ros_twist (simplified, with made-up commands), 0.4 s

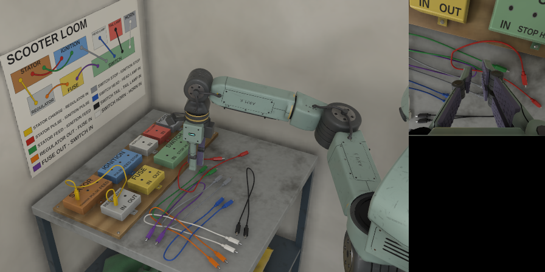R 792 -116 72, 6 4 -100, 40 -91 -1, 17. Base. Camera 67 708 892, 53 -64 -56, -77 -64 -1

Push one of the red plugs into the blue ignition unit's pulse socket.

twist: {linear: {x: 0.031, y: -0.184, z: 0.012}, angular: {x: 0.14, y: -0.23, z: 0.56}}
gripper: {position: 0.017}
cmd_vel: {linear: {x: 0.000, y: 0.000}, angular: {z: 0.000}}
